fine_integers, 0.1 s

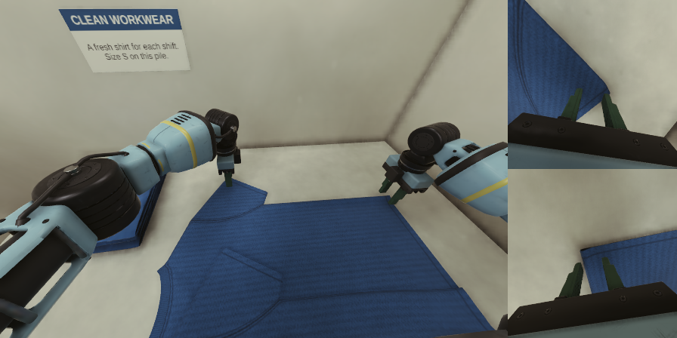R 522 -465 38, -1 0 -100, -100 0 1, 36. L 647 33 36, -1 0 -100, 100 0 -1, 37. Base. Head -6 43. Camera 207 -8 487, 73 -7 -68, -10 -99 0
52164,-46528,3830,22214,-22119,-111,3585,64657,3311,3562,-22125,-22228,119,3667,0,0,0,-1006,7520

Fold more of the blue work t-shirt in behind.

52158,-46519,3649,22216,-22122,-95,3586,64653,3328,3374,-22124,-22242,101,3667,-19,5,0,-977,7511
